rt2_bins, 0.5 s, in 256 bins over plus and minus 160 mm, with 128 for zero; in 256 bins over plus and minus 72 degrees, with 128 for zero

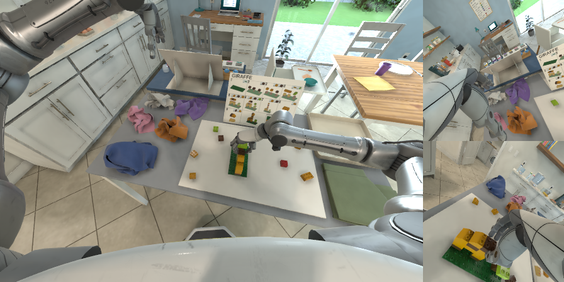R 505 -176 119, 0 1 -100, 27 96 1, 32, tips 15 27 134, 26 75 135, 7 75 134, -11 47 61. L 688 140 515, 0 0 -100, -100 0 0, 104, tips 9 10 133, 25 -112 135, 6 -113 135, -11 -113 131. Base. Camera 130 -6 725, 59 -4 -81, -6 -100 0

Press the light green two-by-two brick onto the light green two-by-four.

0 175 149 145 127 128 130 140 128 125 128 128 131 128 127 130 129 128 126 136 128 128 128 128 128 128 0 128 128 128 128 128 128 128 128 128 128 128 128 128 128 128
